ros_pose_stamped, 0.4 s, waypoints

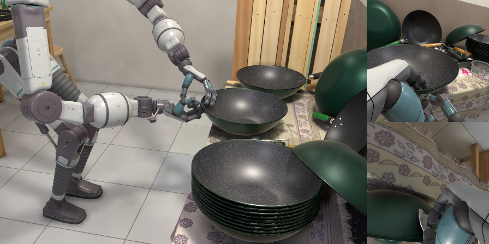R 652 52 633, 85 16 50, 38 47 -80, 2, tips 24 42 133, 27 75 136, 8 54 93. L 621 63 641, 1 -64 -77, -99 8 -8, 96, tips 23 -7 155, 30 -115 154, 6 -131 154. Base. Camera 923 -1478 1347, -20 87 -46, 97 23 2
right_pose: {position: {x: 0.6519, y: 0.0521, z: 0.6328}, orientation: {x: -0.315, y: 0.390, z: -0.407, w: 0.763}}
right_gripper: {position: 0.0020}
right_thumb: {thumb_x: 0.0244, thumb_y: 0.0421, thumb_z: 0.1329}
right_index: {index_x: 0.0265, index_y: 0.0748, index_z: 0.1358}
right_middle: {middle_x: 0.0081, middle_y: 0.0543, middle_z: 0.0930}
left_pose: {position: {x: 0.6208, y: 0.0633, z: 0.6405}, orientation: {x: 0.628, y: -0.700, z: 0.258, w: 0.221}}
left_gripper: {position: 0.0961}
left_thumb: {thumb_x: 0.0231, thumb_y: -0.0067, thumb_z: 0.1550}
left_index: {index_x: 0.0300, index_y: -0.1155, index_z: 0.1541}
left_middle: {middle_x: 0.0058, middle_y: -0.1310, middle_z: 0.1544}
base: {forward: 0.0000, left: 0.0000, turn_left: 0.000}

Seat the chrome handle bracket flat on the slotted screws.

right_pose: {position: {x: 0.6520, y: 0.0522, z: 0.6328}, orientation: {x: -0.315, y: 0.390, z: -0.407, w: 0.763}}
right_thumb: {thumb_x: 0.0247, thumb_y: 0.0416, thumb_z: 0.1329}
right_index: {index_x: 0.0264, index_y: 0.0746, index_z: 0.1357}
right_middle: {middle_x: 0.0080, middle_y: 0.0543, middle_z: 0.0931}
left_pose: {position: {x: 0.6207, y: 0.0633, z: 0.6405}, orientation: {x: 0.628, y: -0.700, z: 0.258, w: 0.221}}
left_gripper: {position: 0.1165}
left_thumb: {thumb_x: 0.0199, thumb_y: 0.0128, thumb_z: 0.1517}
left_index: {index_x: 0.0296, index_y: -0.1154, index_z: 0.1543}
left_middle: {middle_x: 0.0058, middle_y: -0.1348, middle_z: 0.1544}
base: {forward: -0.0001, left: 0.0000, turn_left: 0.000}
